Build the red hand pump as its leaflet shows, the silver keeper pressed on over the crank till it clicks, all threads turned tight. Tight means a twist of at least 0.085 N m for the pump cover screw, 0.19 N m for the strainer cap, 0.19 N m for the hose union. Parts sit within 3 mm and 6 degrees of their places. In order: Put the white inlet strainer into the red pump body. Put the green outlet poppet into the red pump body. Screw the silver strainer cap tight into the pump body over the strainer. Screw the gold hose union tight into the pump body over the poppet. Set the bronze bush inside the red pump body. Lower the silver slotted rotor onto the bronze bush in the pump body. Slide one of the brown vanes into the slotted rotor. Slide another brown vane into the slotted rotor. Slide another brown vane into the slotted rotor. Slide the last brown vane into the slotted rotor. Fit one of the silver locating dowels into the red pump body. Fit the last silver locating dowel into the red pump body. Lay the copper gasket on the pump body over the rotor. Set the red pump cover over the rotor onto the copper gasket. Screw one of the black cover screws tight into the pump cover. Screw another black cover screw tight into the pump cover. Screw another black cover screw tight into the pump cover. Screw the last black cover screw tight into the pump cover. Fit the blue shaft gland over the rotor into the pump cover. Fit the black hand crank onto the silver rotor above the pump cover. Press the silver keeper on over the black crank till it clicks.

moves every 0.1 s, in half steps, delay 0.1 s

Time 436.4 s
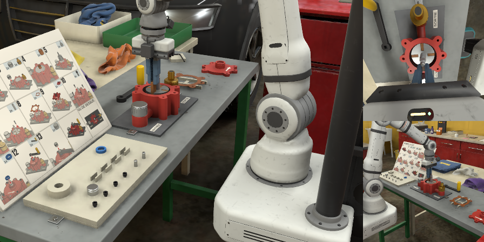C526 R481620553499600500592501460007e546515505

R500512500
R501512498
R501512498
R500512500
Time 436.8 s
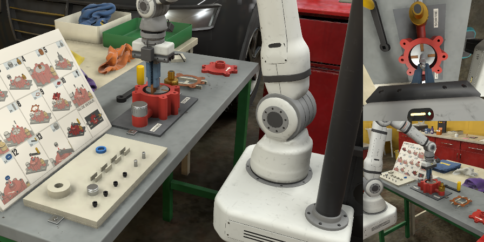C526 R482622553499600500592501460007e545515505

R500512500
R500512500
R500512500
R500510500
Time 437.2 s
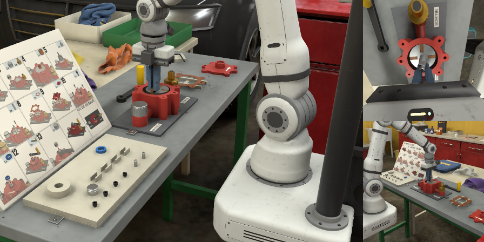C526 R482625553499600500592501460007e544516506

hold
hold
hold
R500498500500500500510
R500500500500500500506
